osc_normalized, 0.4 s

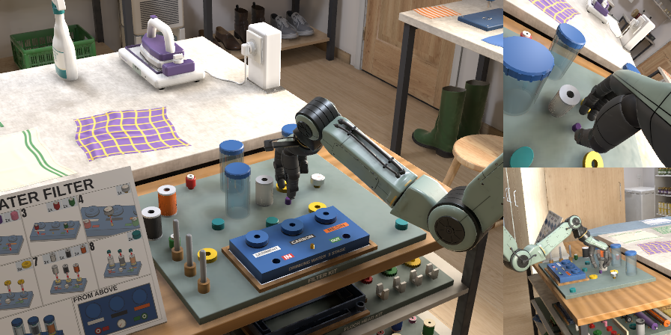R 641 309 66, 0 0 -100, 100 -8 0, 26, tips 19 34 149, 30 79 150, 8 79 150, -13 48 80. Base. Camera -702 812 927, 83 -26 -49, -29 -96 0

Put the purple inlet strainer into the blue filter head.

[-0.003, -0.001, -0.136, 0.000, 0.000, 0.000, 0.71, -0.001, 0.029, -0.003, 0.000, -0.024, -0.003, 0.000, -0.027, -0.003, 0.000, 0.000, 0.000, 0.000, 0.000, 0.000]
